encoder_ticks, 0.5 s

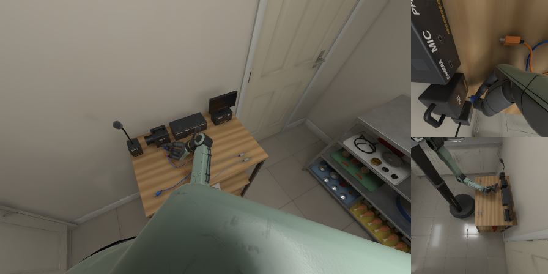R joints 75 19 75 51 -90 104, 433 -480 918, 99 10 -4, -5 10 -99, 0, tips 19 42 148, 22 66 150, 8 54 76, -14 52 67. Torso joints 722. Base. Head -71 53. Camera 54 -71 1694, 20 -57 -80, -95 -32 0
2905,2269,2897,2624,1029,3228,0,19,42,148,22,66,150,8,54,76,-14,52,67,722,0,0,2048,1240,2651

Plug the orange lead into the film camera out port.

2901,2278,2877,2618,1041,3248,0,26,55,144,24,54,146,8,54,75,-13,52,67,722,0,0,2048,1240,2651
